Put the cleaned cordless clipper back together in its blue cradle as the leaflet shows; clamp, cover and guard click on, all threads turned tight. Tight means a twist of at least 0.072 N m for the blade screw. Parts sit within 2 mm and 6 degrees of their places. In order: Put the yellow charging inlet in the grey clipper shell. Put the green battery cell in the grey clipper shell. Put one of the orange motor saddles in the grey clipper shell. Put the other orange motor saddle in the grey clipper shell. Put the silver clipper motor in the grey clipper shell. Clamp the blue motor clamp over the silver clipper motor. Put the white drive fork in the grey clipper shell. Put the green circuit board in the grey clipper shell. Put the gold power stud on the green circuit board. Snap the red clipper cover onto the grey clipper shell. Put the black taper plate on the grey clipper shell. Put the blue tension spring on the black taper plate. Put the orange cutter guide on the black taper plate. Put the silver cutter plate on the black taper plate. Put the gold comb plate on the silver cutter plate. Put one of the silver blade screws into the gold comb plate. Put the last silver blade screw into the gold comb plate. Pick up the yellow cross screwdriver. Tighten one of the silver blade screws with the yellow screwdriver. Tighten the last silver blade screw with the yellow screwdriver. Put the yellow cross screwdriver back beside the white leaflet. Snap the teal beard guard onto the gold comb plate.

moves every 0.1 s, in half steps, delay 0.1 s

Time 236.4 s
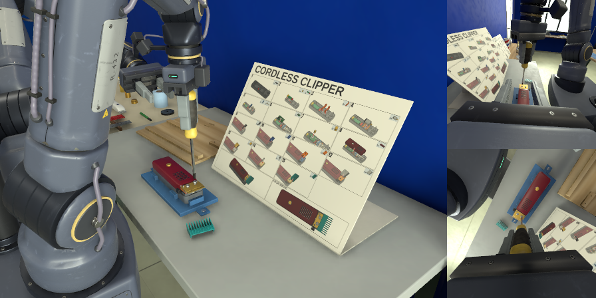C527 R479573418500600500521500598029e468490344 L460568451555526421418500443042e363510487

R498498495501388498500
R499498497498396499500
R500498496500434500500
hold
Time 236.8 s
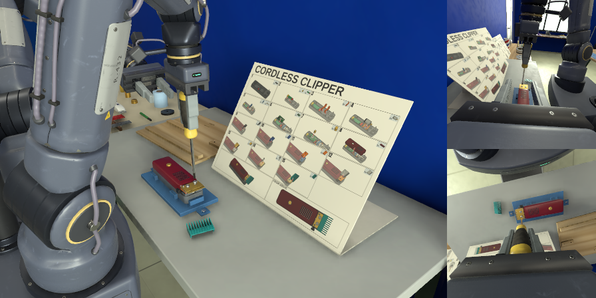C527 R479573418500600500447500585029e470491343 L460568451555526421418500443042e363510487

hold
R498500499500500500500
hold
R498502499
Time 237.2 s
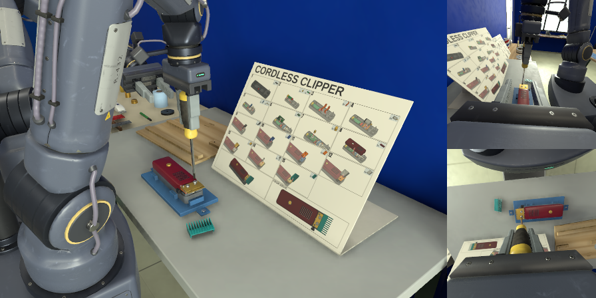C527 R479573418500600501443499582029e470491343 L460568451555526421418500443042e363510487

R497504501498500499500
R497508501
R498510499
R499510497
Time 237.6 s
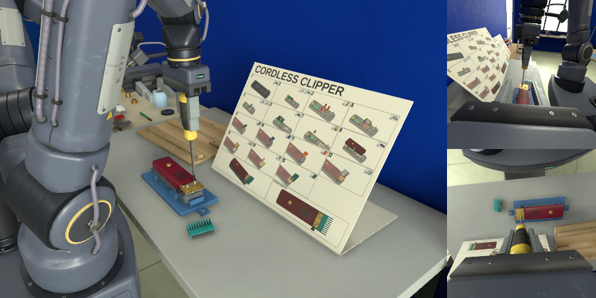C527 R478575418500600500443500582029e471491344 L460568451555526421418500443042e363510487

R499508497
hold
hold
hold
R499506497502542501500
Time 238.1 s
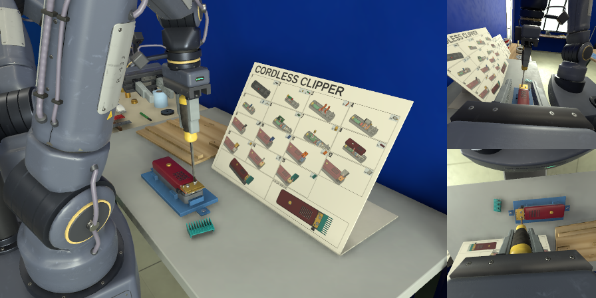C527 R478576418501600500443501582029e471491345 L460568451555526421418500443042e363510488

R499506497502586501500e486494504
R499506497502608501500
R497506501500610500500
R498506499500610500500
